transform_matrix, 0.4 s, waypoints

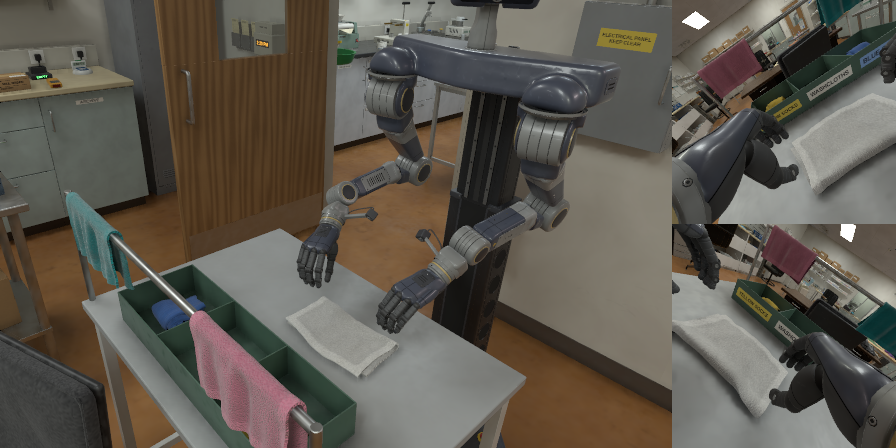R 359 -145 88, 26 22 -94, 90 30 32, 44, tips 15 17 124, 21 76 125, 4 76 125, -13 77 122, -27 78 109. L 361 87 102, 30 -18 -94, -94 8 -32, 43, tips 15 -18 124, 21 -76 125, 4 -76 125, -13 -76 122, -27 -78 109. Base. Camera 1069 623 794, -62 -63 -46, -73 68 4
right matrix: -0.357 0.897 0.261 0.359 0.926 0.304 0.222 -0.145 0.120 0.321 -0.940 0.088; gripper: 0.044; thumb: 0.015 0.017 0.124; index: 0.021 0.076 0.125; middle: 0.004 0.076 0.125; ring: -0.013 0.077 0.122; little: -0.027 0.078 0.109
left matrix: -0.136 -0.944 0.300 0.361 -0.980 0.083 -0.181 0.087 0.146 -0.318 -0.937 0.102; gripper: 0.043; thumb: 0.015 -0.018 0.124; index: 0.021 -0.076 0.125; middle: 0.004 -0.076 0.125; ring: -0.013 -0.076 0.122; little: -0.027 -0.078 0.109
base: 0.000 0.000 0.000

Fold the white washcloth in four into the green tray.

right matrix: -0.726 0.685 0.060 0.383 0.684 0.710 0.168 -0.155 0.073 0.163 -0.984 0.091; gripper: 0.043; thumb: 0.015 0.018 0.124; little: -0.027 0.079 0.109
left matrix: -0.212 -0.968 0.135 0.393 -0.973 0.197 -0.119 0.134 0.089 -0.157 -0.984 0.128; ring: -0.013 -0.076 0.121; little: -0.028 -0.078 0.109
